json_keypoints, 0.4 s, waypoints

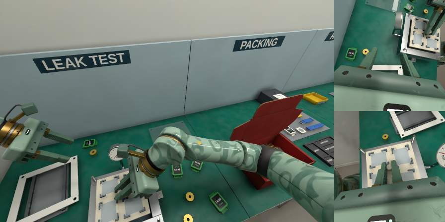R 363 45 111, -1 72 -69, 100 1 0, 12. L 514 184 169, -1 -64 -76, -100 1 0, 60. Base. Camera 166 -27 539, 74 -25 -63, -32 -95 0
{"right": {"points": [364.4, -41.4, 194.0, 346.9, 45.2, 111.2, 379.4, 45.6, 111.2]}, "left": {"points": [515.4, 261.7, 260.5, 474.6, 184.6, 169.0, 554.4, 184.0, 168.7]}, "base": [0.0, 0.0, 0.000]}

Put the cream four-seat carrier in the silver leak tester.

{"right": {"points": [361.9, -42.6, 188.8, 351.5, 44.3, 106.1, 371.5, 44.3, 106.0]}, "left": {"points": [515.2, 261.5, 260.8, 474.4, 184.4, 169.2, 554.2, 183.9, 168.9]}}
